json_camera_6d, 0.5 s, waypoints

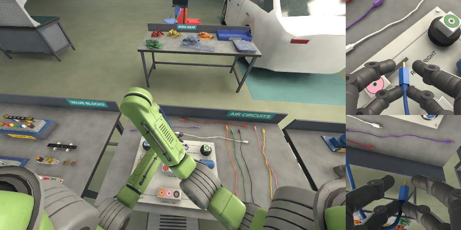R -104 -2 606, -1 11 99, -98 18 -3, 19, tips 18 -18 147, 18 18 147, -18 5 143, -18 -11 147. L 60 197 815, 48 21 85, 65 57 -50, 19, tips 18 18 146, 18 -17 147, -18 -7 146, -18 11 146. Base. Camera 894, 0 -63 -78
{"right": {"position": [-0.104, -0.002, 0.606], "rotation": [0.178, 0.978, -0.107, -0.984, 0.175, -0.031], "gripper": 0.019, "thumb": [0.018, -0.018, 0.147], "index": [0.018, 0.018, 0.147], "middle": [-0.018, 0.005, 0.143], "ring": [-0.018, -0.011, 0.147]}, "left": {"position": [0.060, 0.197, 0.815], "rotation": [0.590, -0.796, -0.139, 0.651, 0.570, -0.501], "gripper": 0.019, "thumb": [0.018, 0.018, 0.146], "index": [0.018, -0.017, 0.147], "middle": [-0.018, -0.007, 0.146], "ring": [-0.018, 0.011, 0.146]}, "base": [0.000, 0.000, 0.000]}

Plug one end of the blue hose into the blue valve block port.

{"right": {"position": [-0.108, -0.002, 0.606], "rotation": [0.180, 0.978, -0.107, -0.984, 0.178, -0.030], "gripper": 0.020, "thumb": [0.018, -0.018, 0.146], "index": [0.018, 0.018, 0.147], "middle": [-0.018, -0.009, 0.136], "ring": [-0.018, 0.002, 0.142]}, "left": {"position": [0.057, 0.197, 0.814], "rotation": [0.583, -0.799, -0.148, 0.654, 0.569, -0.499], "gripper": 0.019, "thumb": [0.018, 0.018, 0.146], "index": [0.018, -0.017, 0.147], "middle": [-0.018, 0.016, 0.133], "ring": [-0.018, -0.002, 0.142]}, "base": [0.000, 0.000, 0.000]}
